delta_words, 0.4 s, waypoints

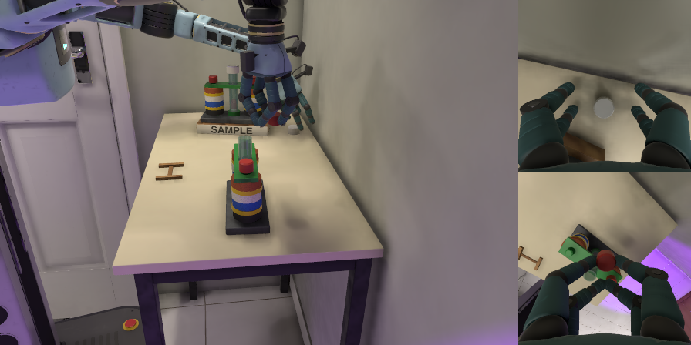R 14 233 702, 2 100 1, 68 0 -73, 18, tips 19 -15 130, 19 19 131, -19 6 127, -19 -5 128. L 116 377 1137, 40 91 13, 31 0 -95, 80, tips 19 48 131, 19 -49 131, -19 -48 131, -19 49 131. Base. Camera 424, 0 44 90, 100 0 0

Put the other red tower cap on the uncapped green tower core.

R left 22 up 5 away 29 cw 29 close 14t500515494i500475489m500487493r500513493 L right 0 close 1t500500500i500500500m500500500r500500500 B500500500
